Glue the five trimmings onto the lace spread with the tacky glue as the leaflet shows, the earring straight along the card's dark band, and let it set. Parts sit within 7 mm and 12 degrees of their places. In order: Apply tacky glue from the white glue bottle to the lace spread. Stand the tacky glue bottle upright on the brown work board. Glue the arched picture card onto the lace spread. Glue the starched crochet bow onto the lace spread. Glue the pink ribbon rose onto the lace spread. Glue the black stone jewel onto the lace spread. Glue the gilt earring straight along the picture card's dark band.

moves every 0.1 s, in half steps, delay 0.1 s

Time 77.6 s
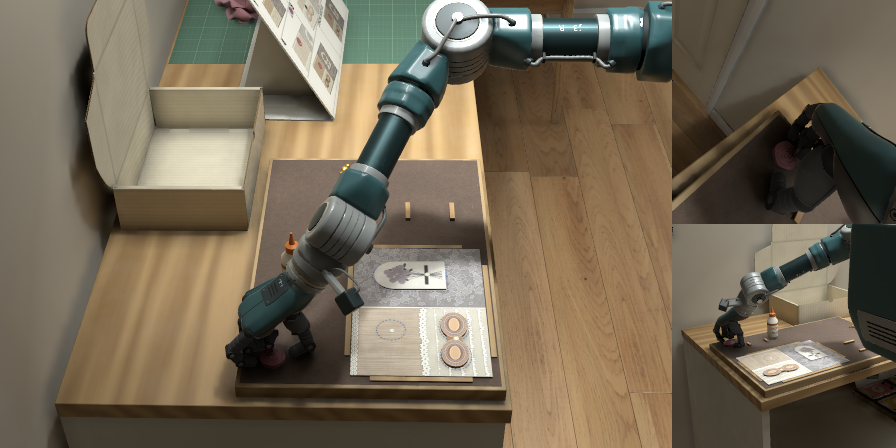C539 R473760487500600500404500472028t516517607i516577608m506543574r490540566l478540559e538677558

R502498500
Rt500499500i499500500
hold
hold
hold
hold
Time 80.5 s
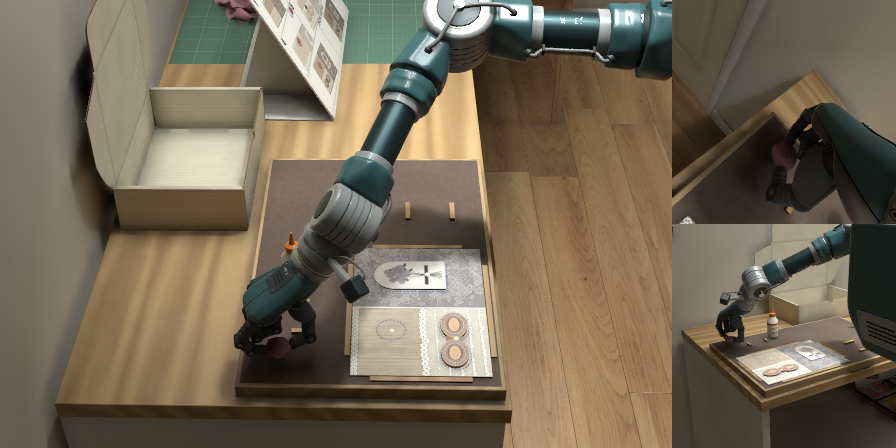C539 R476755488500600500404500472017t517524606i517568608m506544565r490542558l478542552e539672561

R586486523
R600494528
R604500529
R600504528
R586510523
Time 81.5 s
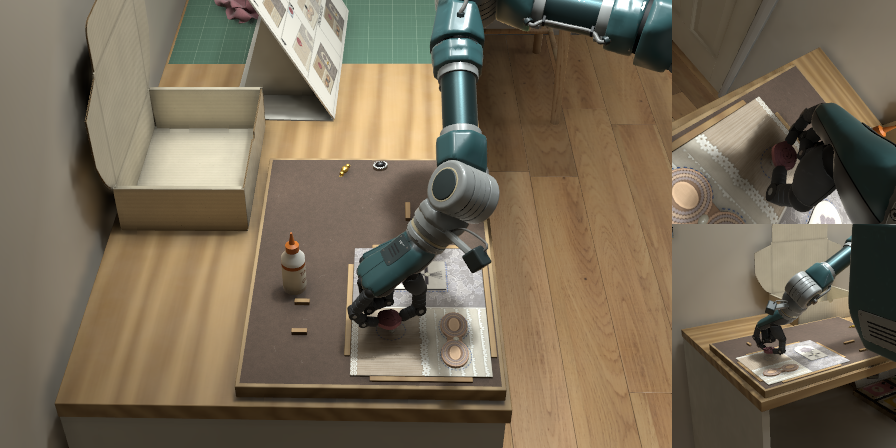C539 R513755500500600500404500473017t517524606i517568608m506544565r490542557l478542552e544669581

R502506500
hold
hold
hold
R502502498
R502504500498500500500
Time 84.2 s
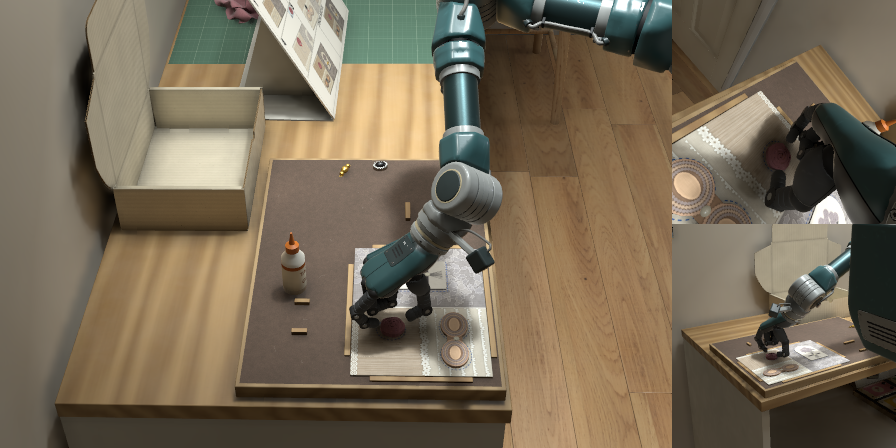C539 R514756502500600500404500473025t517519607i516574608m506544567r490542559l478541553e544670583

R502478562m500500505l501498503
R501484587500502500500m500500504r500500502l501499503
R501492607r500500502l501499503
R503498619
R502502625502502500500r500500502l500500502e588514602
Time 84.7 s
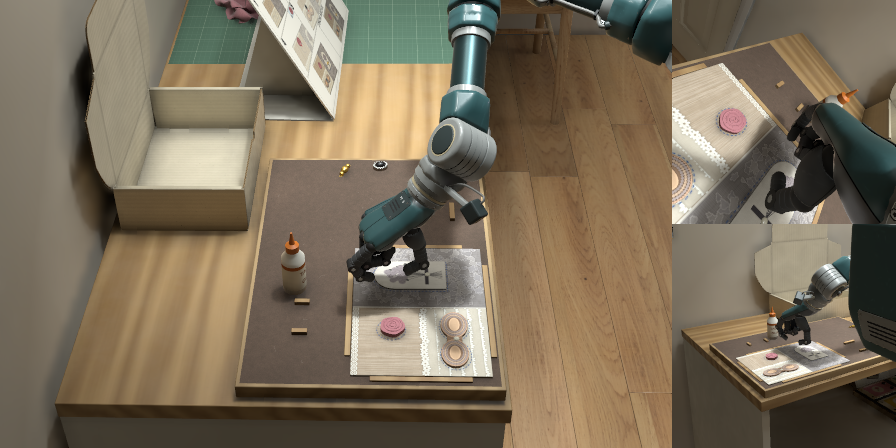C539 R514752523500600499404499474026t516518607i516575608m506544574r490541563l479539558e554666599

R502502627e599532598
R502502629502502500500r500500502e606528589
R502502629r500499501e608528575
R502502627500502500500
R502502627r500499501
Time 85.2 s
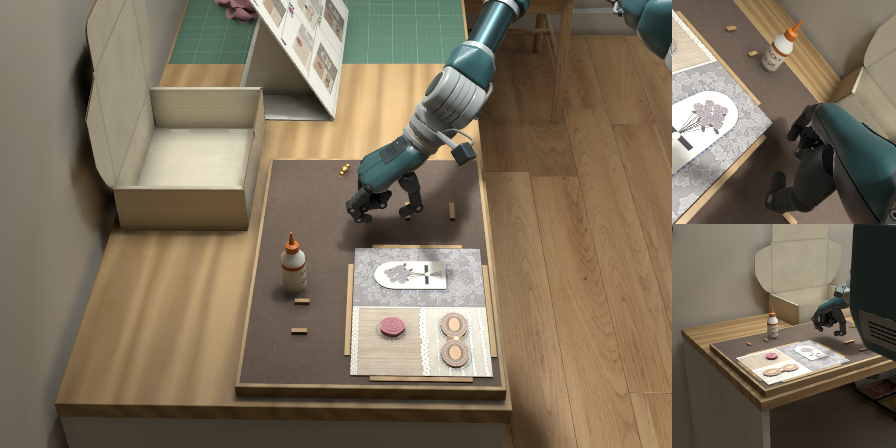C539 R514753556500600500403500475026t516518607i516575608m506544574r490541565l479539559e580672623

R500500627502502500500e596514540
R501502623
R502506613502502500500
R502508595500502500500
R501510574
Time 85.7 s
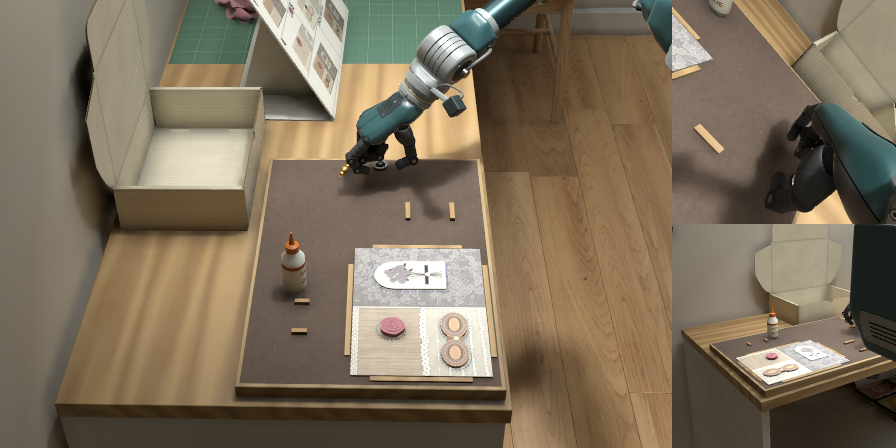C539 R513754587499600500403499477026t516518607i516575608m506544574r490540566l479539559e603675633

R502510550
R501510526
R501508510
hold
hold
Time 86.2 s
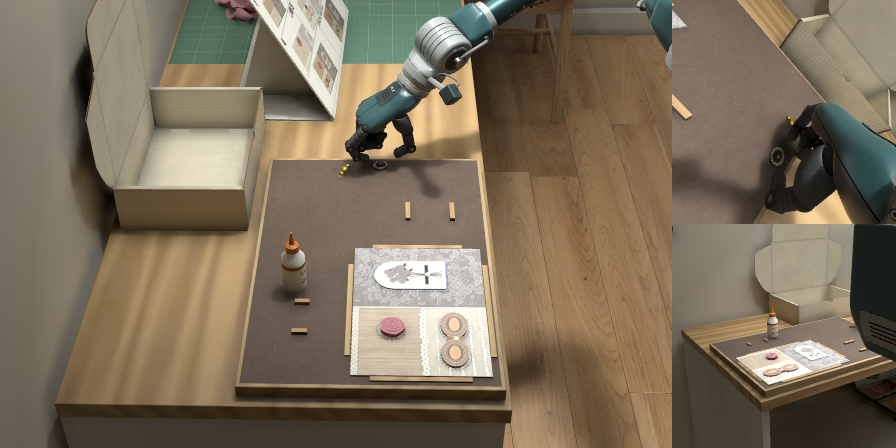C539 R513756597499600500403499477026t516518607i516575608m506544574r490540566l479539559e607676634

hold
R502500498500502500500t500503500i500499500
R499504496500506500500t500503499i500497499m500500499r500500499l500500499
R499508494502506500500t500501500i500498500m500499500r499500500l501500500
R499510494502506500500i500499500m500499500
R501510496t500502499i500497499m500500499r500500499l500501499
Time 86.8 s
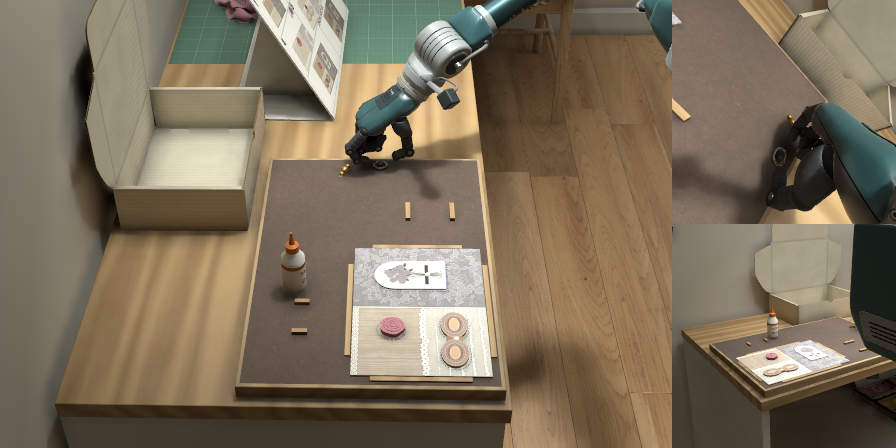C539 R513758597500600500402500480023t516520607i516573608m506543574r490540565l479539559e606677634

R502510498t500502500i500498500m500501500r500500501l500500501
R502510500t500502499i500497499r501500500l500501500
R502510498t501501500i500500501m500500501r500500501l500500501
R502510498
R502508498
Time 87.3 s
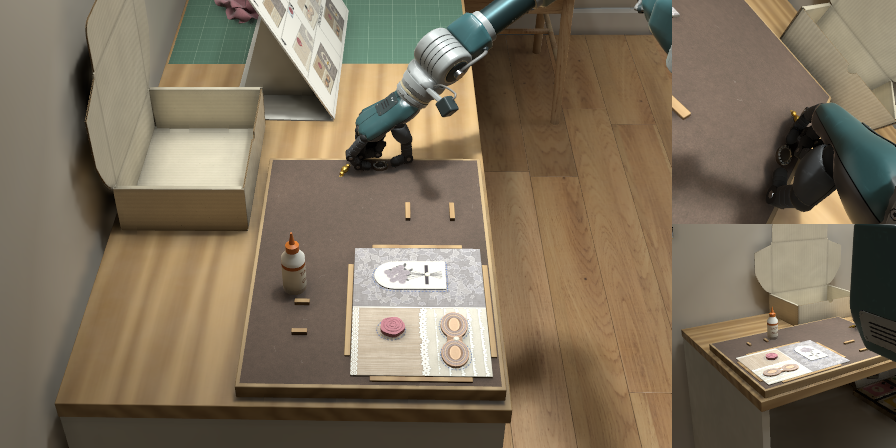C539 R513760597500600500402500481020t517523606i517570607m506544574r490540566l479539560e605677633

R502498498
Ri500502501
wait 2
Ri499502501
hold
Rt500503500i500497500
Rt500505500i500495500
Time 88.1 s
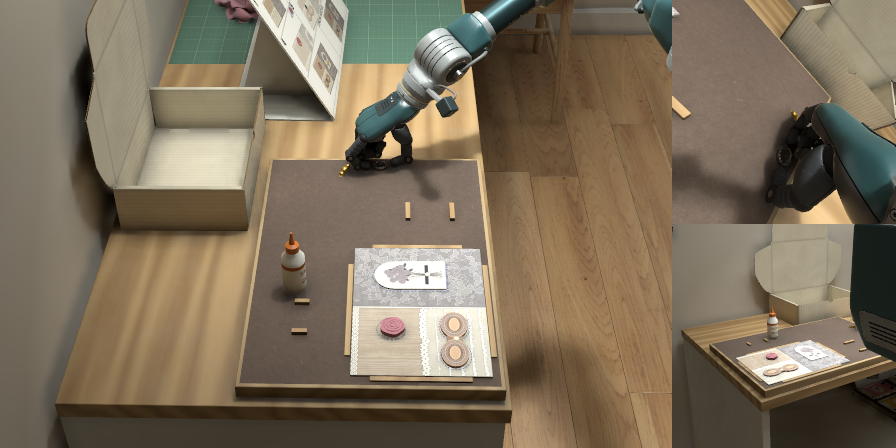C539 R513760597500600500402500481020t517523606i517571607m506544574r490540566l478539560e605677633

hold
Ri500495500
Rt500502500i500495500
hold
Rt501502500i501495500
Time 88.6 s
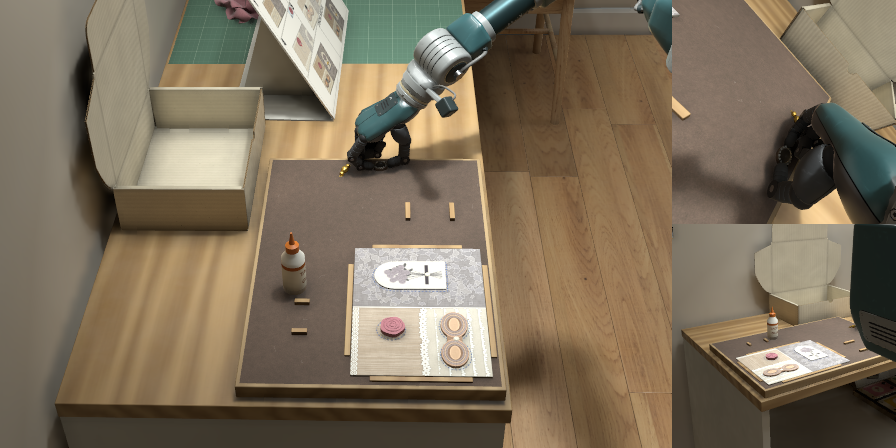C539 R513760597500600500402500481011t517528606i518565608m506544574r490540566l478539560e605677633

Rt500500499i500499499
Rt500502499i500497498m500500497r500500497l501500497
R504502498
Rt500504499i500496499m500500497r500500497
Rt500503499i501495499m500500497r500500497l500500498
Rm500500497l500500498
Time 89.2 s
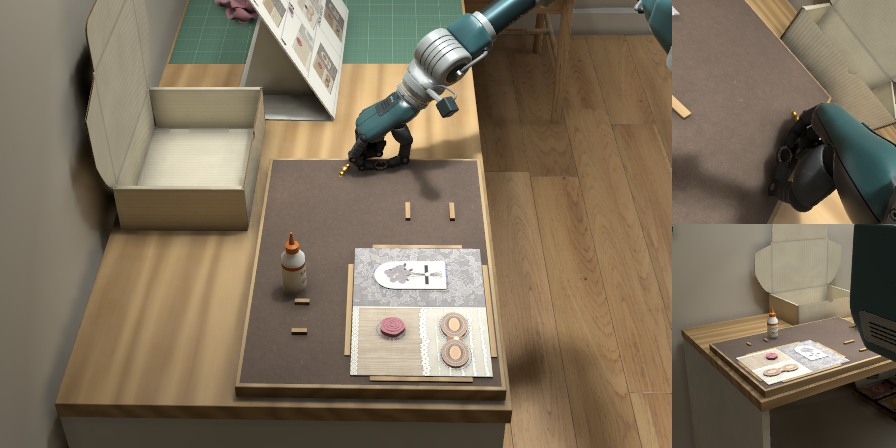C539 R513760597500600500402500481010t517529606i518564607m506544571r490540563l479539557e605677633

Rm500500497r500500497l500500498
Rm500500497r500500497l501501498
R502502498
Rm500500497r500501498l500501498
R502498498
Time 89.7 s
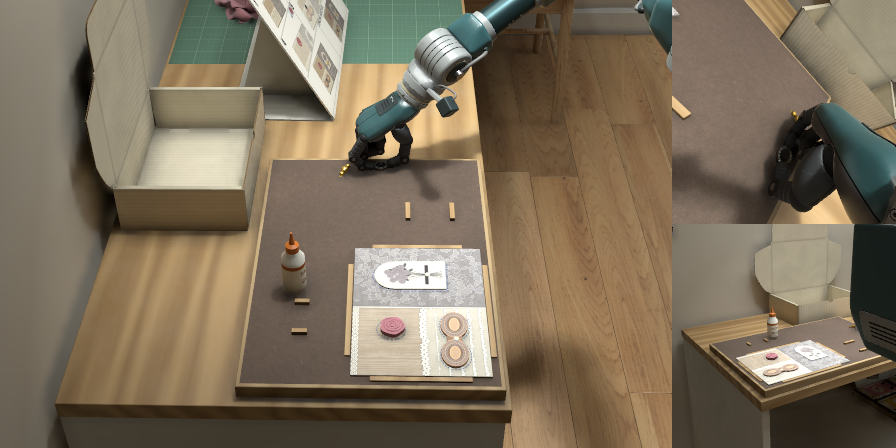C539 R513760597500600500402500481010t517529606i518564608m506544567r490540559l479540554e605677633

R502486498
R503472492m500501500r499502499
R506466481500502500500t500502499i500496498
R508468467r500501500
R512472448500504500500m500500501
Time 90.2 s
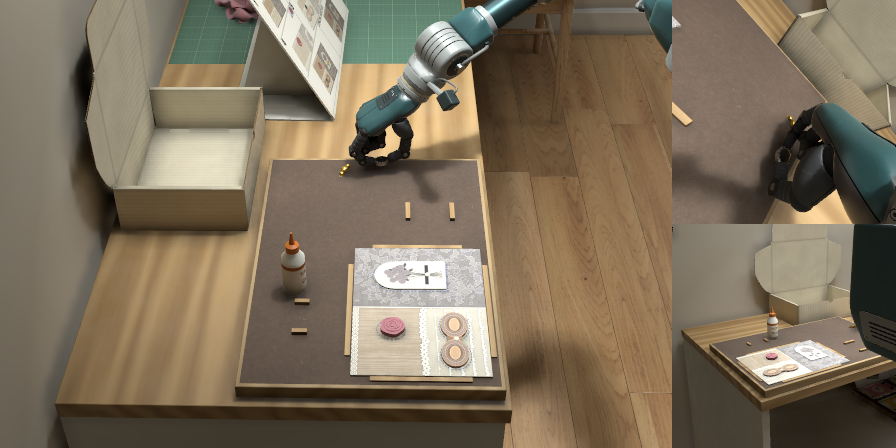C539 R513756595500600500402500482010t517529607i518564608m506544565r490542557l478541553e607677634

R515478430500504500500i501496498
R519486409500506500500
R521494397500506500500
R524498388500508500500t500503498e439498484
R526498386500508500500m500500499e429496477
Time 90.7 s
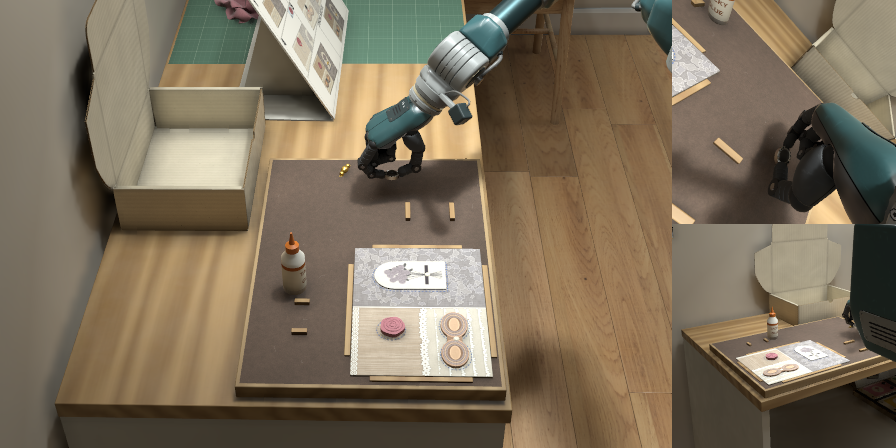C539 R517752576500600500401500486010t517529607i518563608m506544566r490542558l478541553e601676632

R526498384500508500500e415498466
R526500384500508500500e410504461
R526500384500506500500e402508446
R526498384500506500500e399510436
R526498384498508500500e398510424
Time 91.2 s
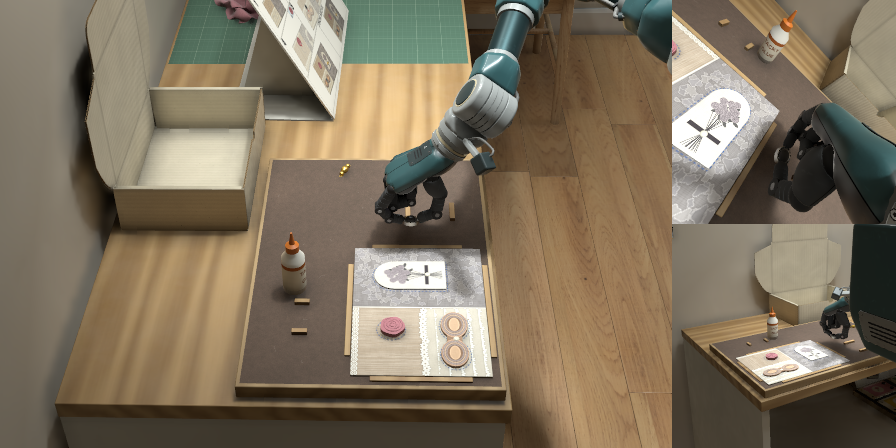C539 R524752547500600500400501492010t517529607i518564608m506544565r490542558l478541553e578677622

R526498384498508500500
R526500386500508500500
R526500386500506500500
R526502388500506500500
R525502394500506500500
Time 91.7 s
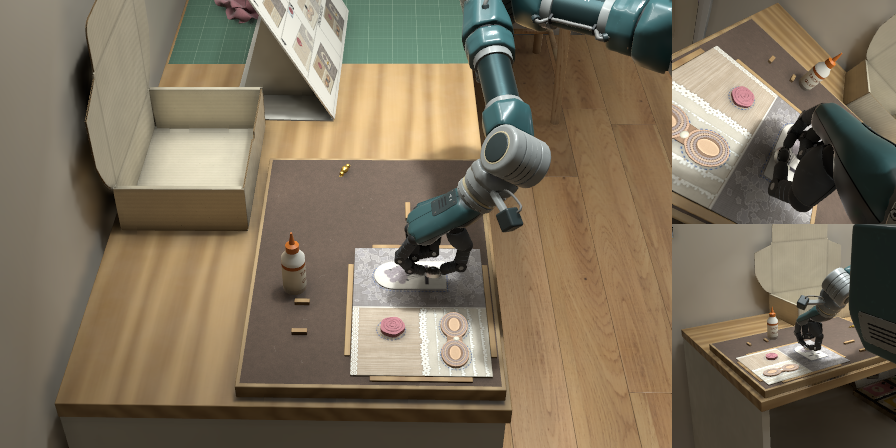C539 R530752518500600500400500499010t517529607i518564608m506544565r490542558l478541553e553681598

R521506409500506500500
R517510427500506500500
R514514448t500502498
R508512465t500501499i500497499m500500501
R506512481m500500502r500500501l500500501
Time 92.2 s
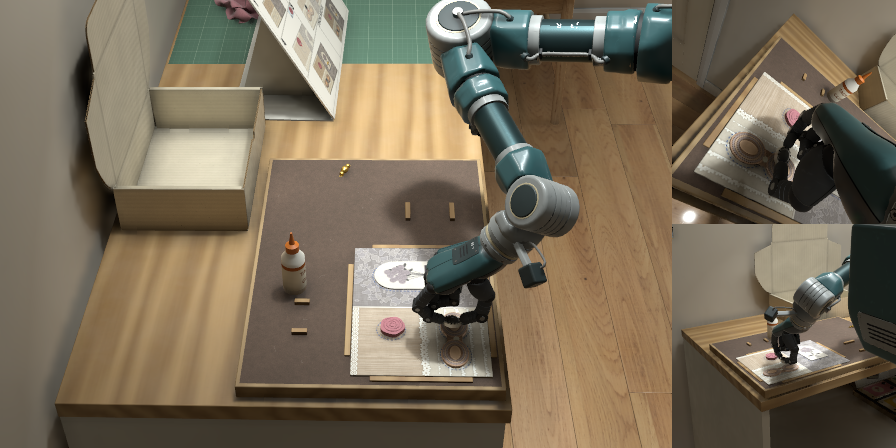C539 R535754496501600500400501504010t517529607i518564608m506544565r490542558l478541553e542687575

R503508492r500500502
R502504498m500500502l500500502
hold
R502500498500502500500
R502500498
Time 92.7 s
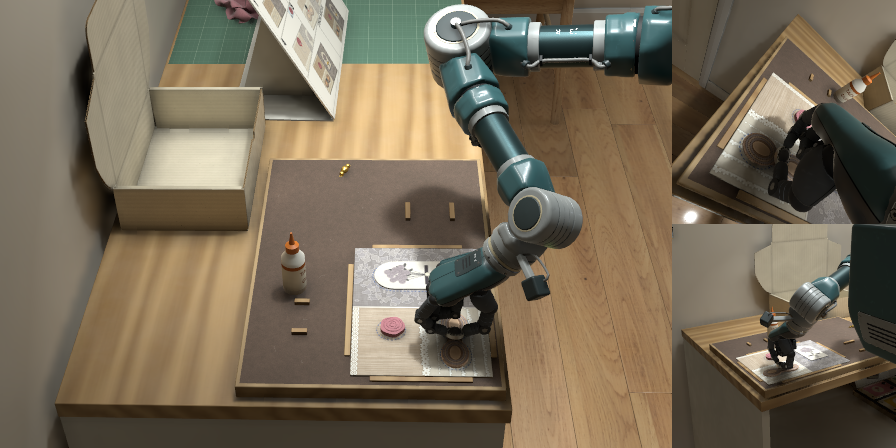C539 R535756494500600500400500504010t518529607i518564608m506544567r490542560l478541554e541688572

R502500498500500500500
R502500500
R504504501500498502500
R504506501
R504510499500498500500
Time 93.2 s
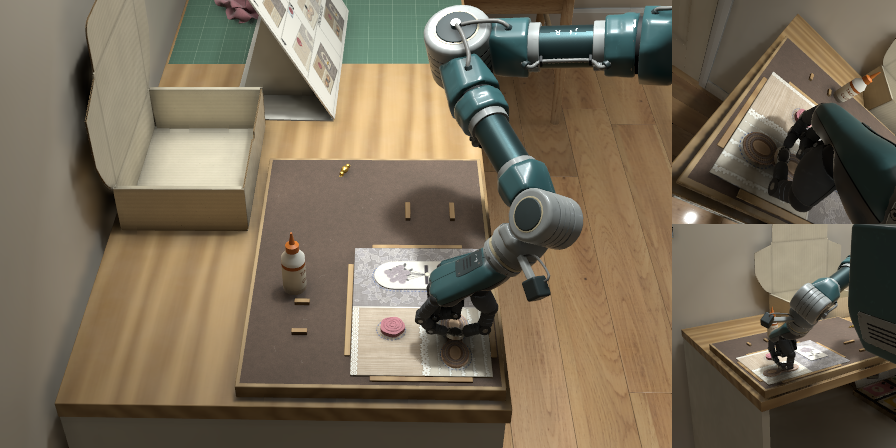C539 R536756494500600500400500504010t518529607i518564608m506544567r490542560l478541555e541688572

R502510498
R502510498
R502508498
R502500498
hold
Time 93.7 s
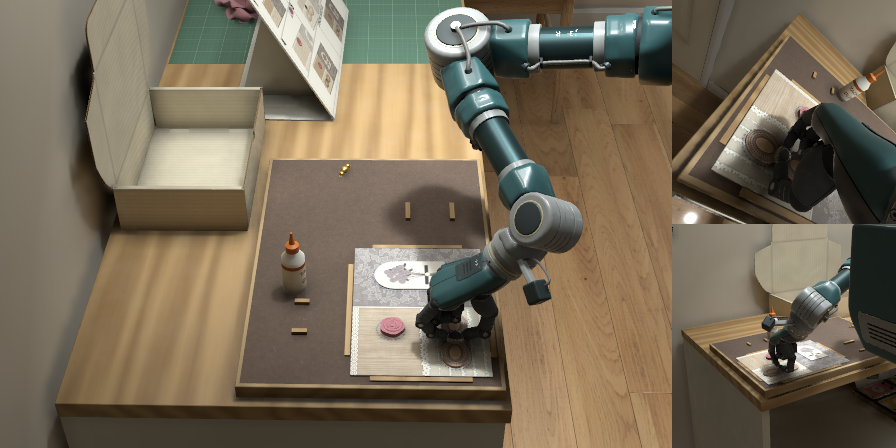C539 R536758494500600500400500503010t518529606i518564608m506544567r490542560l478541555e541689572

hold
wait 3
R502498500
R502496500t500500499i500499500
R502494500t500499500i500501500
R502492498
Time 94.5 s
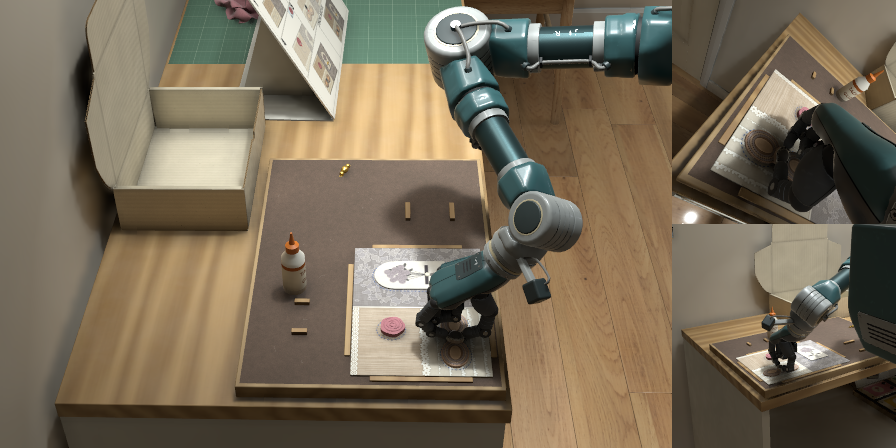C539 R536757495500600500400500503010t518529606i518564608m506544567r490542560l478541555e541689572

R502488498t500498501i500503500
R500482500t499495501i499506500m500499503r500500502l500500502
R498478512t499495500m500499505
R491476527500504500500m500500505
R484478548500506500500r500500502l500500502
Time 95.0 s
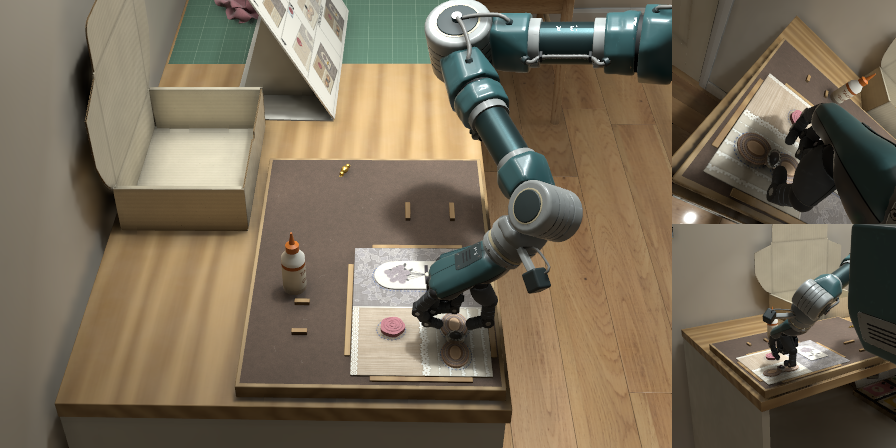C539 R535753496500600500400500504018t517524607i517570608m506543571r490542562l478541556e542687574

R478482565500508500500m500500502
R469488589502510500500r500500502
R463496606502512500500l501499501
R460500616500514502500r500499501
R461502618500514502500r500499501
